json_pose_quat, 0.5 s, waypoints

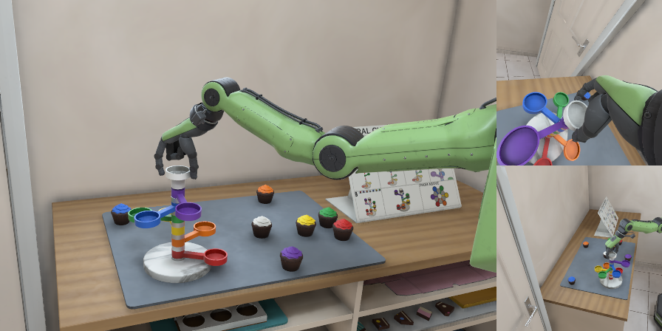R 773 -163 257, 0 0 -100, 100 -2 0, 39, tips 4 9 125, 28 82 126, 6 44 67, -10 43 59. Base. Camera 133 739 671, 42 -84 -34, -88 -46 5
{"arm": {"position": [0.773, -0.163, 0.257], "rotation": [0.000, 0.713, 0.701, 0.000], "gripper": 0.039, "thumb": [0.004, 0.009, 0.125], "index": [0.028, 0.082, 0.126], "middle": [0.006, 0.044, 0.067], "ring": [-0.010, 0.043, 0.059]}, "base": [0.000, 0.000, 0.000]}

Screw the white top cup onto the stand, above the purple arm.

{"arm": {"gripper": 0.010, "thumb": [0.005, 0.033, 0.126], "index": [0.029, 0.058, 0.123], "middle": [0.006, 0.044, 0.069], "ring": [-0.010, 0.043, 0.061]}}
